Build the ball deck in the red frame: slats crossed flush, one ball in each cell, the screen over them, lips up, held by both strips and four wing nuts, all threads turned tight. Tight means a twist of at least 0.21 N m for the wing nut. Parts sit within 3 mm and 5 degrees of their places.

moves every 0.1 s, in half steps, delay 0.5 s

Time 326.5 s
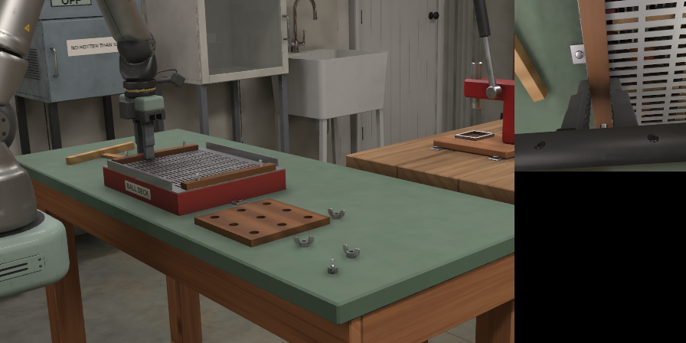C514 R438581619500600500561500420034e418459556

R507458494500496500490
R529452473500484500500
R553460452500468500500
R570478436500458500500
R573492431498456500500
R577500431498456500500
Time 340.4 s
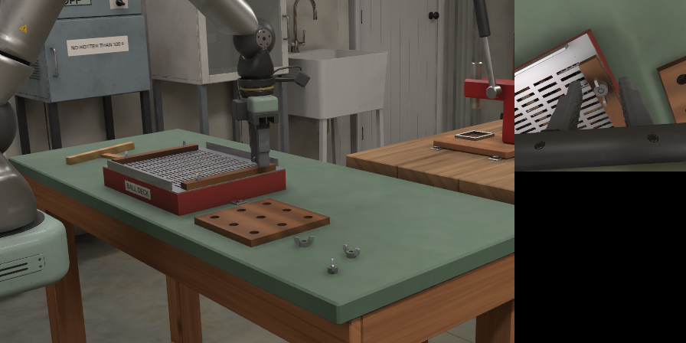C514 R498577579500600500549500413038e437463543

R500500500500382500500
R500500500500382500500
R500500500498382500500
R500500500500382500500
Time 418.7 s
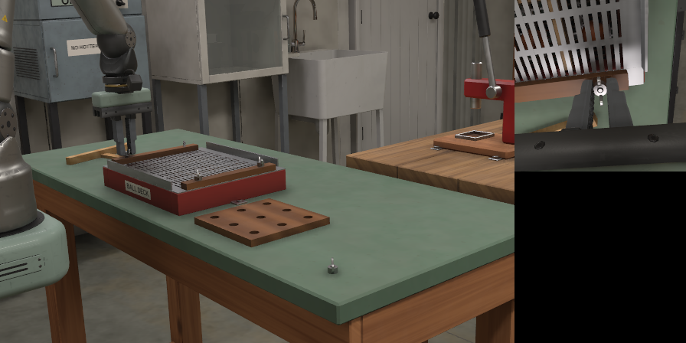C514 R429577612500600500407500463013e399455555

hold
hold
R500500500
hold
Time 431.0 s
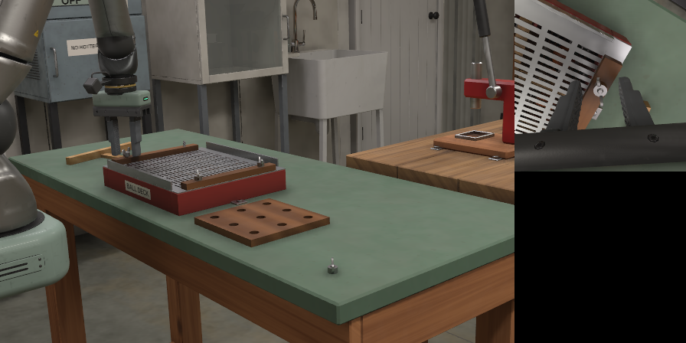C514 R429577612500600500407500536029e428459544

R498500500500588500500
R500500500500612500500
R500500500500618500500
R500500500500618500500
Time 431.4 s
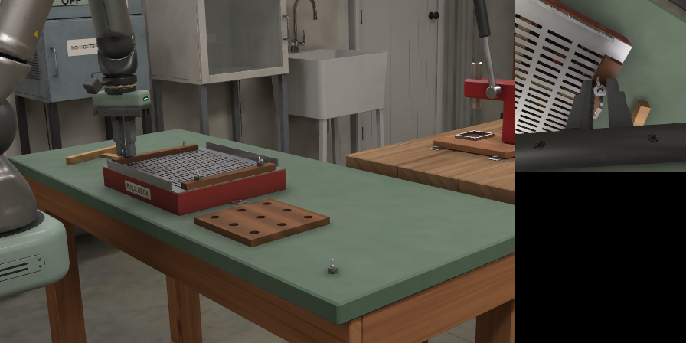C514 R429577612500600500409500541013e428459544

R500500500500616500500
R500500500500618498500
R500500498500618498500
R500500498500618500500
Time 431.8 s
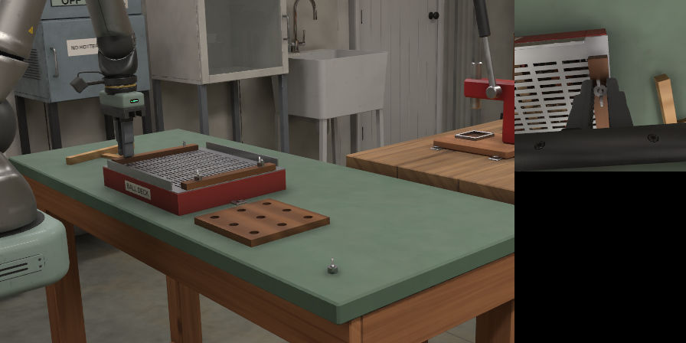C514 R429577612500600500459500591013e422457547

R500500498500618500500
R500500498498618500500
R500500498498618500500
R500500498500618500500
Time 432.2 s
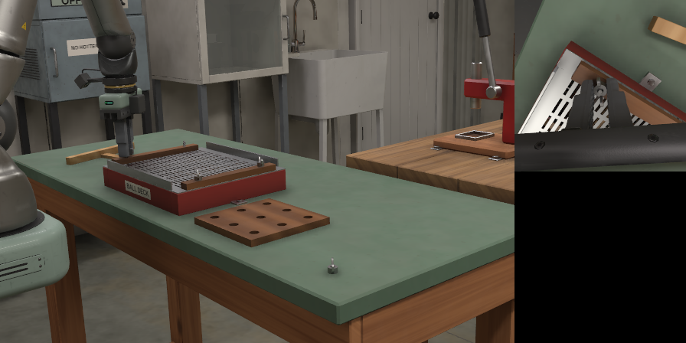C514 R429577612500600500546500589013e416455549

R500500498500618500500
R500500498500618500500
R498500498498618500500
R498500498498618500500
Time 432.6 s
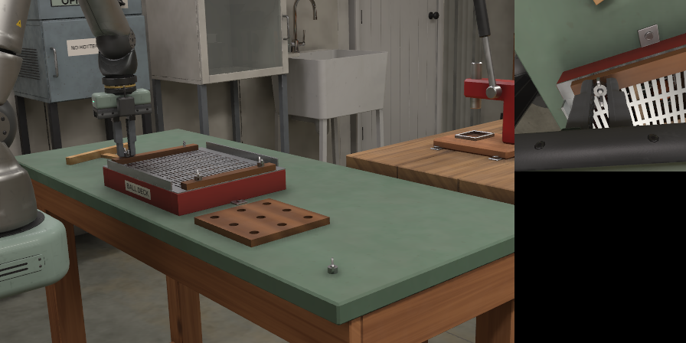C514 R429578612500600500598500520013e411455550

R498500498500616500500
R498500498500616500500
R498502498500618500500
R498502498500618500500
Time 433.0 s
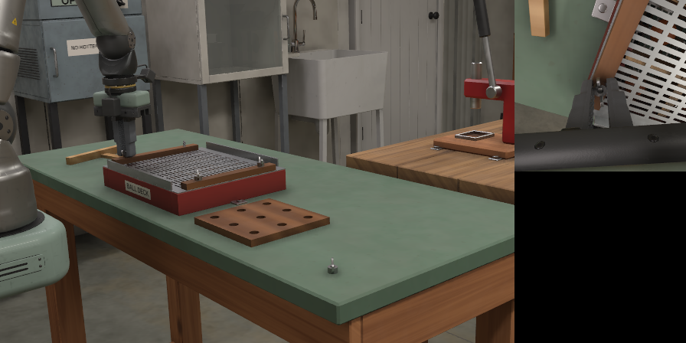C514 R429578612500600500569499427013e407455552

R498502498500618500500
R498502498500618500500
R498502500500618500500
R498502500500618500500
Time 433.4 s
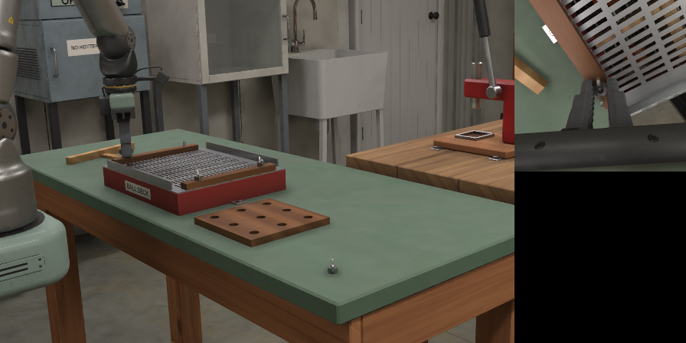C514 R429578612500600500486500401013e404455554

R498502500500618500500
R498502500500618500500
R498502500500614500500
R498502500500576500500
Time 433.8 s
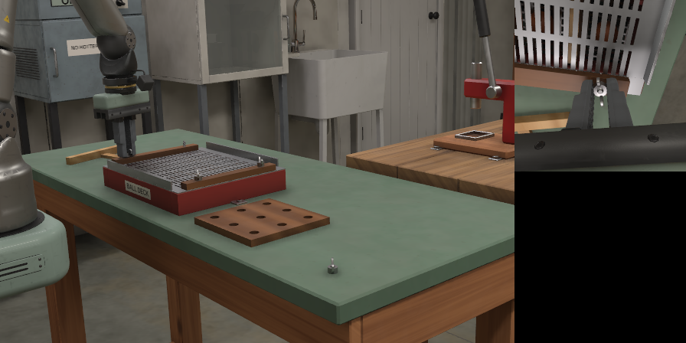C514 R429578612500600500420500440013e400455555

R498502500500530500500
hold
hold
R500500500500500500500
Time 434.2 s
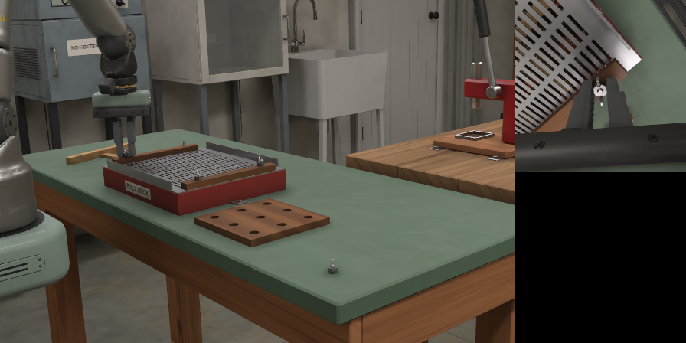C514 R429578612500600500403500524013e396455557

hold
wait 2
R500500500500500500525
hold
hold
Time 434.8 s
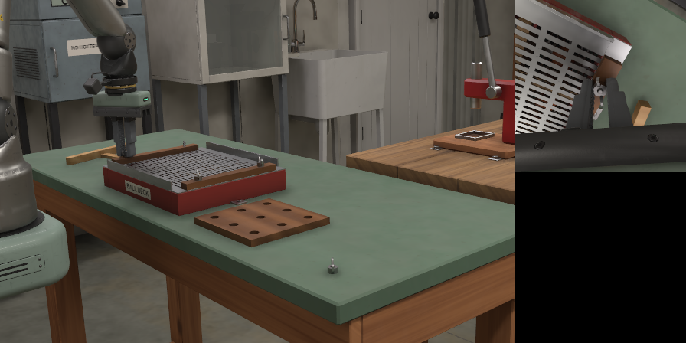C514 R429578612500600500407500537013e396455557

hold
R500500500500498500500
R500500500500466500500
R500500500500420500500
R500500500500392500500
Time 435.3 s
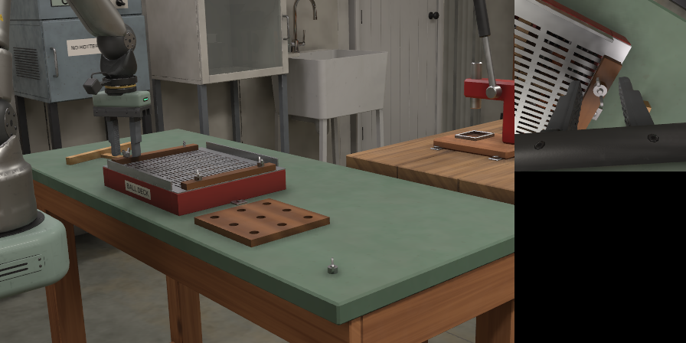C514 R429578612500600500407500537038e396455557

R500500500500384500500
R500500500500382500500
R500500500500382500500
R500500500500382502500
R500500500500382502500
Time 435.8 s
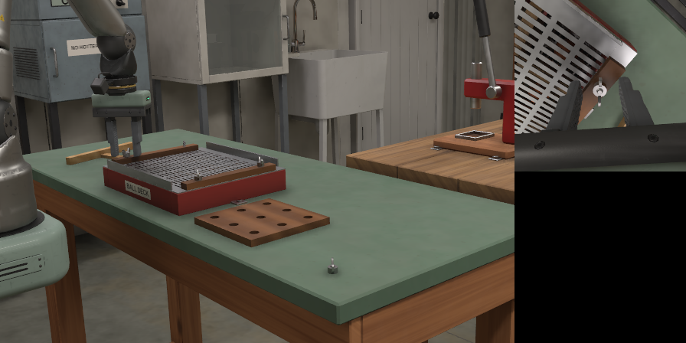C514 R429578612500600500401500487038e398455556

R500500500500382500500
R500500500500382500500
R500500500500382500500
R500500500500382500500
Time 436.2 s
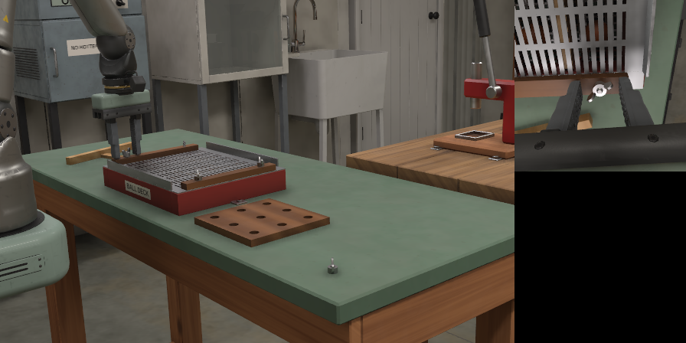C514 R429578612500600500439500421038e402455554

R498500500500382500500
R500500500500382500500
R500500500500384500500
R500500500500384500500
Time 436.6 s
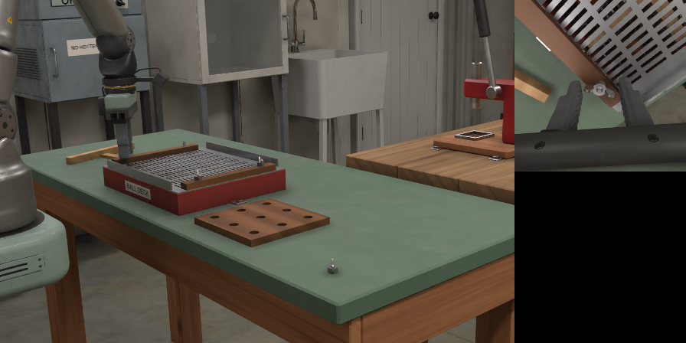C514 R429578612500600500535500406038e405455553

R500500500498382500500
R500500500498382500500
R500500500500382500500
R500500500500382500500
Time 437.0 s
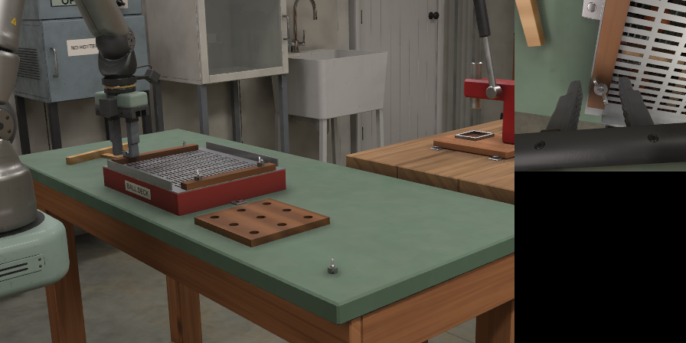C514 R429578612500600500595500469038e409455551

R500500500500382500500
R500500500500382502500
R500500500500382502500
R500500500500384500500
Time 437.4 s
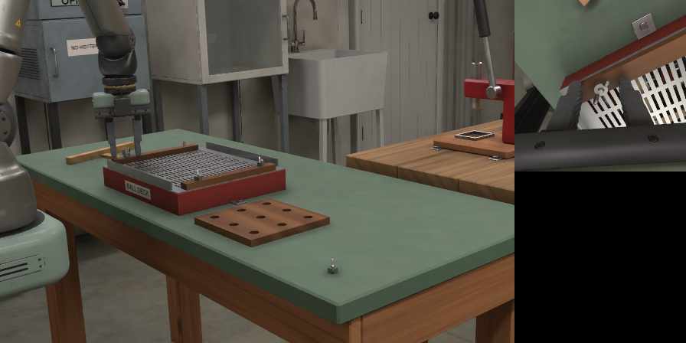C514 R429578612500600500584500555038e413455550

R500500500500384500500
R500500500500382500500
R500500500500382500500
R500500500500384500500
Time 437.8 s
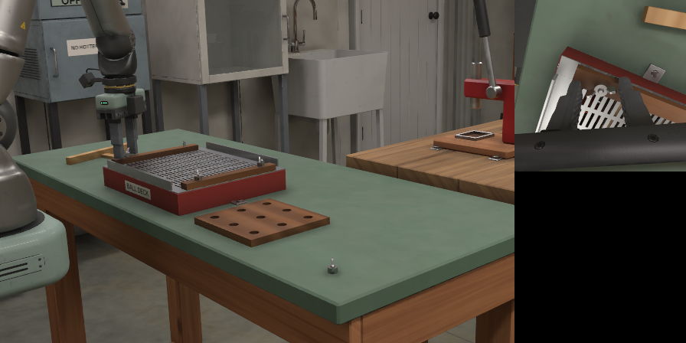C514 R429578612500600500509500600038e418456548

R500500500500414502500
R500500500500460502500
hold
hold
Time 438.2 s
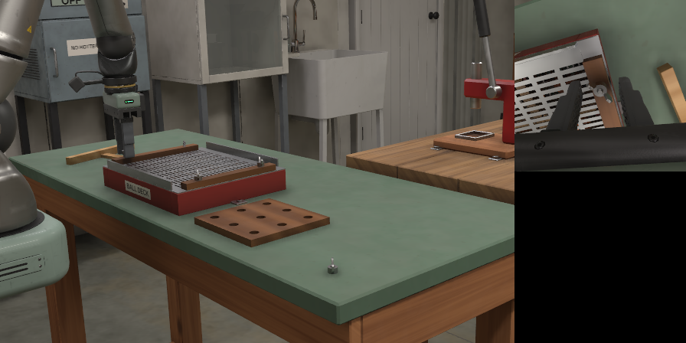C514 R429578612500600499428501569038e425458546

R502500500500502500462
hold
R500500500
hold
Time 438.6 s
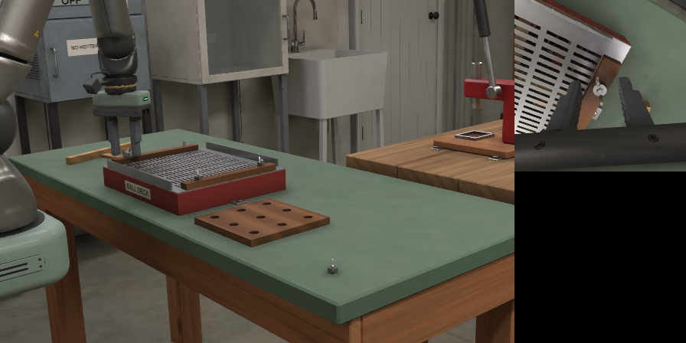C514 R429577612500600500407500536038e428459544

hold
R498500500500532500500
R498500500500580500500
R500500500500608500500
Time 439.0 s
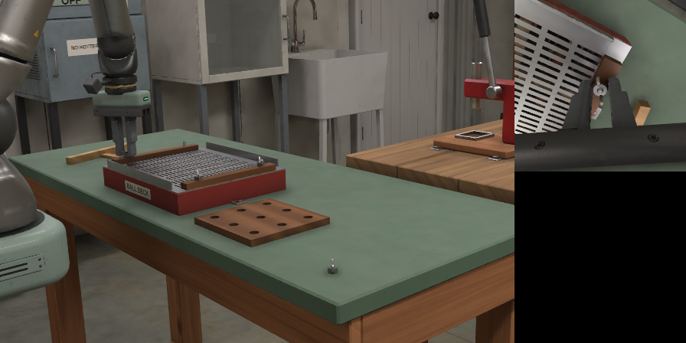C514 R429577612500600500407500536013e428459544

R500500500500616500500
R500500500500618498500
R500500500500618498500
R500500500500618500500
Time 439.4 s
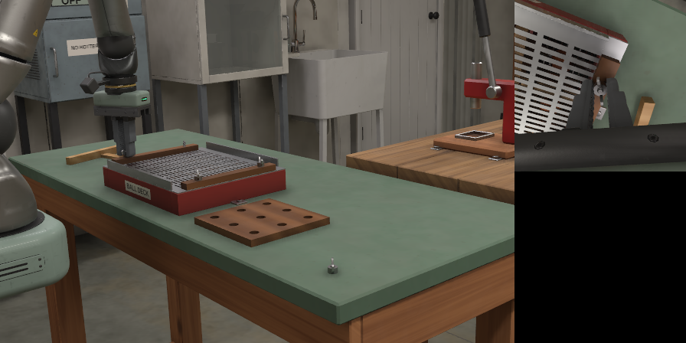C514 R429577612500600500421500561013e426458545

R500500500500618500500
R500500498500618500500
R500500498500618500500
R500500498498618500500
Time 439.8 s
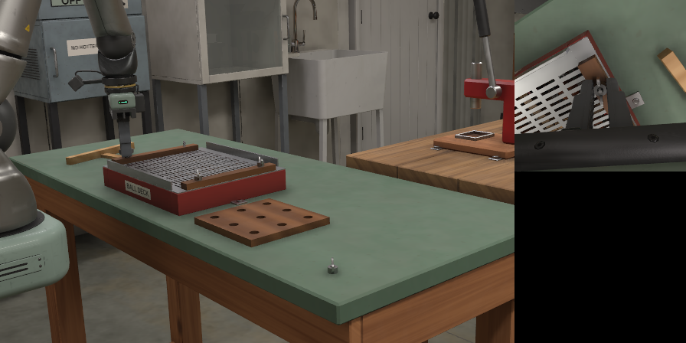C514 R429577612500600500509500600013e419456547

R500500498498618500500
R500502498500618500500
R500502498500618500500
R500502498498618500500
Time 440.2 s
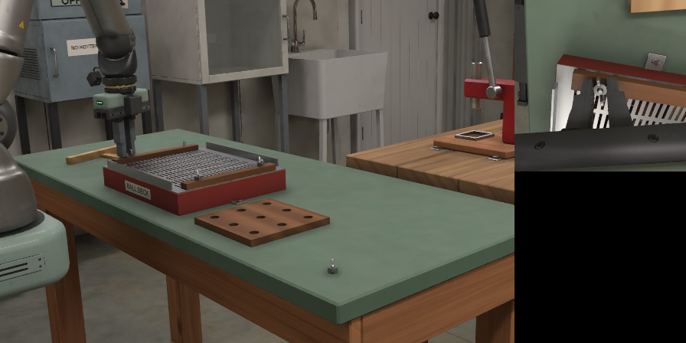C514 R429577612500600500583500555013e414455549

R498502498498618500500
R498502498500618500500
R498502498500618500500
R498502498500618500500
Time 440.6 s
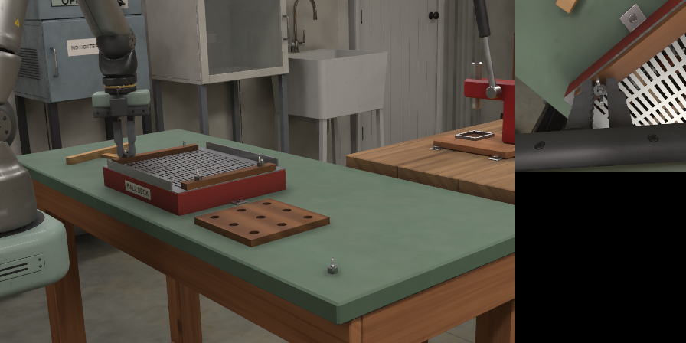C514 R429578612500600500595500469013e409455551

R498502498500618500500
R498502498500616500500
R498502498500618500500
R498502498500618500500
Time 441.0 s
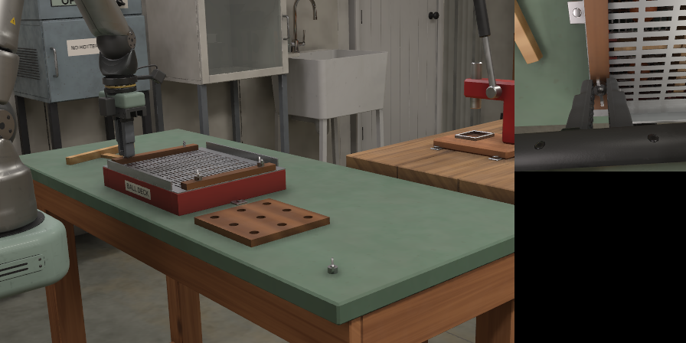C514 R429578612500600500545500411013e406455553

R498502500500618500500
R498502500500618500500
R498502500500618500500
R498502500500616500500
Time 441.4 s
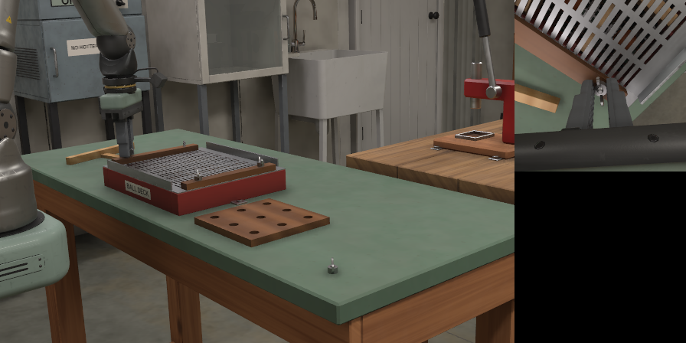C514 R429578612500600500448500414013e402455554

R498502500500616500500
R498502500500586500500
R498502500500540500500
hold
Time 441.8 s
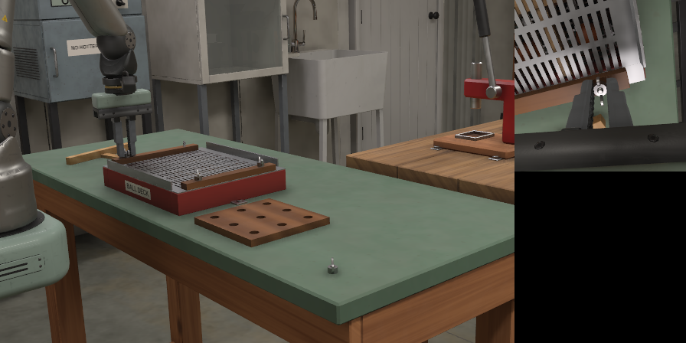C514 R429578612500600499403500476013e398455556

hold
R500502500500498500525
hold
R500500500
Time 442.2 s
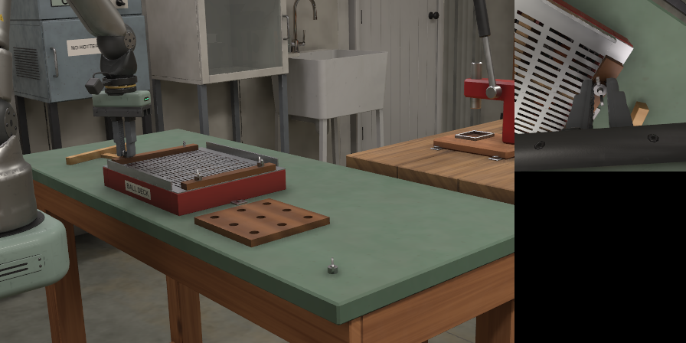C514 R429578612500600500407500537013e396455557

hold
hold
R500500500500468500500
R500500500500420500500
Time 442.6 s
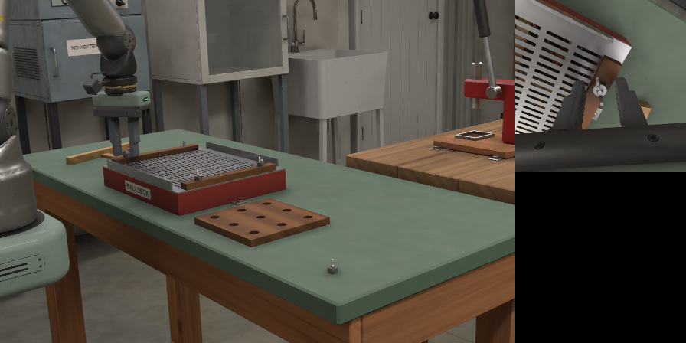C514 R429578612500600499407500537038e396455557

R500500500500392500500
R500500500500384500500
R500500500500382502500
R500500500500382502500
R500500500500382500500
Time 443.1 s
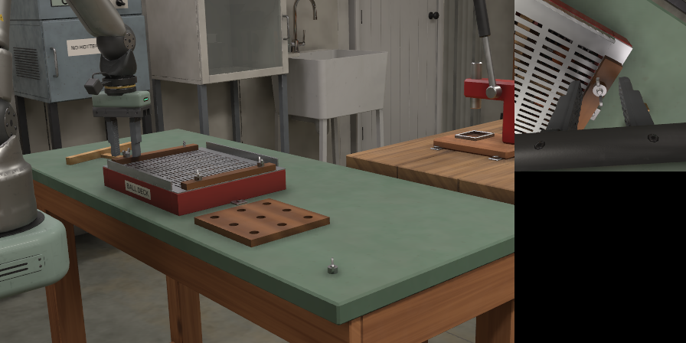C514 R429578612500600499402500519038e397455557

R500500500500382500500
R500500500500382500500
R500500500500382500500
R500500500500382500500
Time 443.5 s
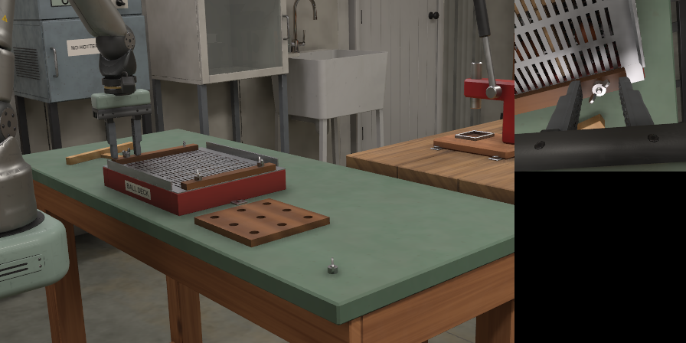C514 R429578612500600500423500436038e401455555

R500500500500384502500
R500500500500382502500
R500498500500382500500
R500498500500414500500
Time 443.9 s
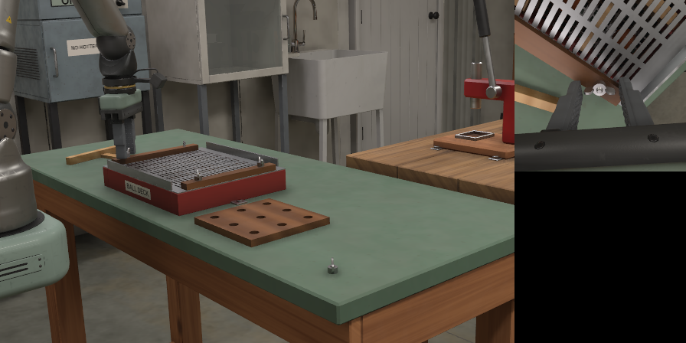C514 R429578612500600500513500401038e404455553

R500500500500462500500
hold
hold
R500500500500500500462
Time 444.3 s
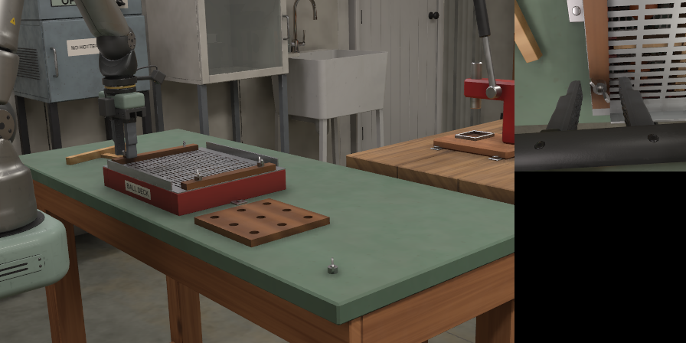C514 R429578612500600500579500439038e408455551

hold
hold
hold
R500500500500502500500
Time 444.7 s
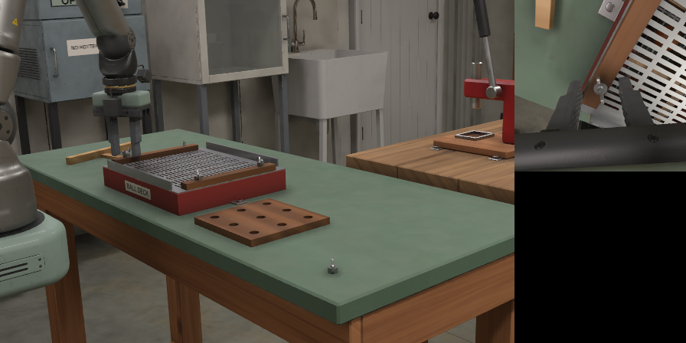C514 R429578612500600500593500464038e409455551

R500500500500528500500
R500500500500566500500
R500500500500590500500
R500500500500596500500
